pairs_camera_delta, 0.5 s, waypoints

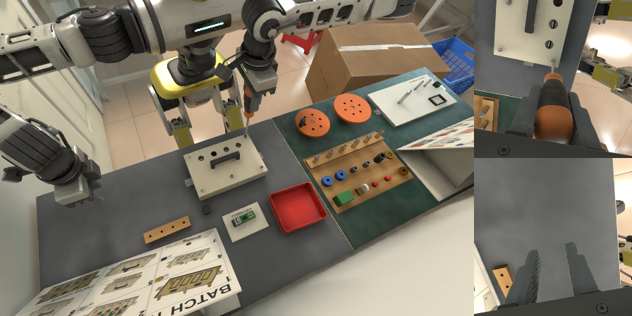R -332 82 551, -4 47 88, -40 -82 42, 30. L 35 -141 581, -4 47 88, -39 -82 42, 29. Base. Camera 1451, 5 -48 -88

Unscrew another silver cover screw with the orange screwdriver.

R: position x=+0 y=+0 z=+0 | L: position x=+0 y=+1 z=+0 rotation rx=-3.1 ry=+32.5 rz=+59.6 grip=-27
